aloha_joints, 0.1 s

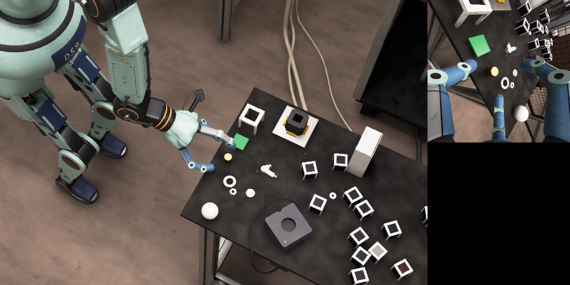R joints 19 49 122 -35 -55 64, 530 -82 52, 79 19 -58, 48 -78 39, 76, tips 0 -46 147, 40 23 147, -40 23 146. Torso joints 281. Base. Camera 836 -765 1594, -19 40 -90, 89 46 2
[0.335, 0.859, 2.136, -0.608, -0.958, 1.125, 0.54, 0.000, -0.046, 0.147, 0.040, 0.023, 0.147, -0.040, 0.023, 0.146, 0.281, 0.000, 0.000, 0.000]

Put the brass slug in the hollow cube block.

[0.330, 0.865, 2.127, -0.602, -0.954, 1.126, 0.44, 0.000, -0.034, 0.147, 0.030, 0.017, 0.147, -0.030, 0.017, 0.146, 0.281, 0.000, 0.000, 0.000]
